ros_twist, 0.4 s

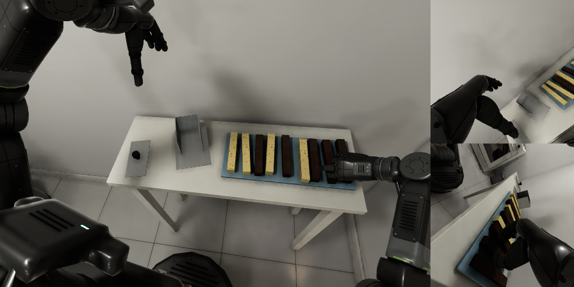R 527 -462 67, 49 10 -86, -19 98 0, 31, tips 15 24 124, 24 70 125, 6 69 125, -10 41 66, -22 39 59. L 474 35 441, 0 0 -100, -100 0 0, 96, tips 15 12 123, 21 -106 124, 4 -106 125, -13 -107 122, -28 -104 102. Base. Camera 115 -240 742, 52 22 -83, 28 -96 -8

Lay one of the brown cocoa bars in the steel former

right_twist: {linear: {x: -0.003, y: 0.008, z: -0.027}, angular: {x: 0.00, y: 0.00, z: 0.00}}
right_gripper: {position: 0.031}
right_thumb: {thumb_x: 0.000, thumb_y: 0.000, thumb_z: 0.000}
right_index: {index_x: 0.000, index_y: 0.000, index_z: 0.000}
right_middle: {middle_x: 0.000, middle_y: 0.000, middle_z: 0.000}
right_ring: {ring_x: 0.000, ring_y: 0.000, ring_z: 0.000}
right_little: {little_x: 0.000, little_y: 0.000, little_z: 0.000}
left_twist: {linear: {x: 0.000, y: 0.000, z: 0.000}, angular: {x: 0.00, y: 0.00, z: 0.00}}
left_gripper: {position: 0.096}
left_thumb: {thumb_x: 0.000, thumb_y: 0.000, thumb_z: 0.000}
left_index: {index_x: 0.000, index_y: 0.000, index_z: 0.000}
left_middle: {middle_x: 0.000, middle_y: 0.000, middle_z: 0.000}
left_ring: {ring_x: 0.000, ring_y: 0.000, ring_z: 0.000}
left_little: {little_x: 0.000, little_y: 0.000, little_z: 0.000}
cmd_vel: {linear: {x: 0.000, y: 0.000}, angular: {z: 0.000}}
